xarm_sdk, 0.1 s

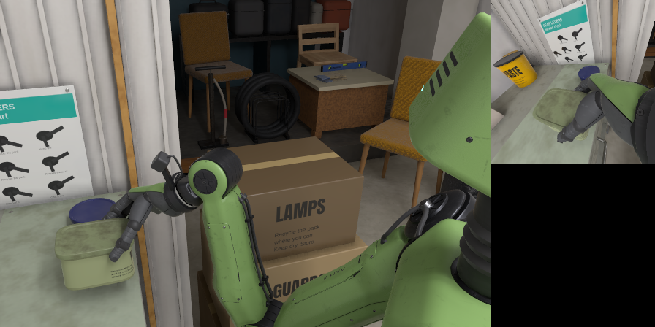R 574 -65 1055, 38 65 -66, 80 -59 -12, 81, tips 16 -3 125, 21 93 126, 4 94 126, -13 91 122. Camera 116 346 1483, 40 -80 -45, -89 -45 0
arm.set_servo_cartesian([573.9, -64.5, 1055.3, -170.1, -47.7, 46.4])
arm.set_gripper_position(721)
arm.move_thumb(16.4, -2.9, 125.2)
arm.move_index(20.8, 93.5, 125.5)
arm.move_middle(4.1, 93.7, 125.5)
arm.move_ring(-13.3, 90.7, 121.6)

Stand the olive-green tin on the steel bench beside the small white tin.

arm.set_servo_cartesian([566.7, -35.6, 1045.1, -168.9, -46.9, 50.5])
arm.set_gripper_position(590)
arm.move_thumb(17.3, 30.1, 126.3)
arm.move_index(20.2, 69.1, 124.8)
arm.move_middle(4.3, 79.7, 124.3)
arm.move_ring(-13.3, 87.0, 121.7)
